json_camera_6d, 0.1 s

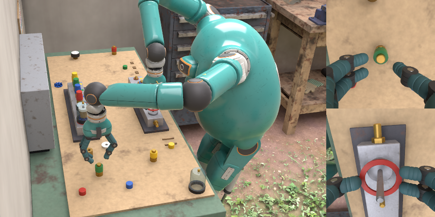R -39 -5 1714, -6 85 53, -96 9 -25, 46, tips 0 -33 130, 12 30 130, -12 31 131. L -211 156 1433, -4 85 52, 96 -10 25, 34, tips 0 26 145, 12 -25 147, -12 -25 147. Base. Camera 973, 5 -85 -52
{"right": {"position": [-0.039, -0.005, 1.714], "rotation": [0.266, 0.522, -0.810, -0.962, 0.095, -0.255], "gripper": 0.046, "thumb": [0.000, -0.033, 0.130], "index": [0.012, 0.030, 0.130], "middle": [-0.012, 0.031, 0.131]}, "left": {"position": [-0.211, 0.156, 1.433], "rotation": [-0.263, -0.512, 0.818, 0.964, -0.101, 0.247], "gripper": 0.034, "thumb": [0.000, 0.026, 0.145], "index": [0.012, -0.025, 0.147], "middle": [-0.012, -0.025, 0.147]}, "base": [0.000, 0.000, 0.000]}

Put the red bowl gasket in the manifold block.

{"right": {"position": [-0.040, 0.003, 1.718], "rotation": [0.266, 0.522, -0.810, -0.962, 0.095, -0.255], "gripper": 0.043, "thumb": [0.000, -0.031, 0.130], "index": [0.012, 0.029, 0.130], "middle": [-0.012, 0.030, 0.130]}, "left": {"position": [-0.211, 0.156, 1.433], "rotation": [-0.263, -0.512, 0.818, 0.964, -0.102, 0.247], "gripper": 0.034, "thumb": [0.000, 0.026, 0.145], "index": [0.012, -0.024, 0.146], "middle": [-0.012, -0.024, 0.147]}, "base": [0.000, 0.000, 0.000]}
